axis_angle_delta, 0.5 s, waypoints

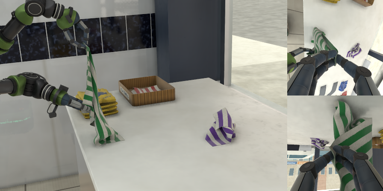R 506 -85 174, 84 10 -54, -18 98 -9, 0, tips 0 -5 146, 12 4 147, -12 4 147. L 537 12 410, 45 -2 -89, 89 4 45, 0, tips 0 6 145, 12 -4 145, -12 -4 148. Base. Camera 287 -1438 644, 31 90 -30, 94 -34 -5

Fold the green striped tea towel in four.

right position: -0.4 -2.5 3.2; rotation: -0.78 0.23 0.58 13.8; thumb: 0.0 2.5 -1.5; index: 0.0 -1.9 -1.0; middle: 0.0 -2.2 -1.1
left position: -0.6 2.0 -0.5; rotation: 0.47 -0.87 0.17 1.8; thumb: 0.0 -1.2 -0.6; index: 0.0 0.7 -0.3; middle: 0.0 1.1 -0.5
base: 0.0 0.0 0.0
